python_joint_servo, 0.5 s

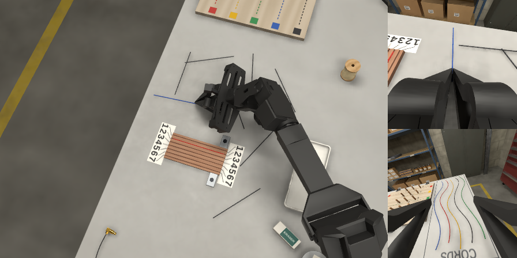R joints -101 -9 135 66 81 64, 197 -733 171, 91 -6 -41, -14 -98 -16, 66. L joints 57 60 44 138 -55 75, 515 -28 11, 69 -5 -73, -3 -100 4, 1. Camera 370 389 941, 14 -35 -93, -97 -24 -6
right.servo_j([-1.761, -0.150, 2.359, 1.159, 1.414, 1.114])
right.gripper.move(0.066)
left.servo_j([0.997, 1.041, 0.765, 2.406, -0.964, 1.302])
left.gripper.move(0.001)

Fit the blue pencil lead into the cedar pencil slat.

left.servo_j([0.997, 0.949, 0.846, 2.381, -0.945, 1.334])
left.gripper.move(0.000)
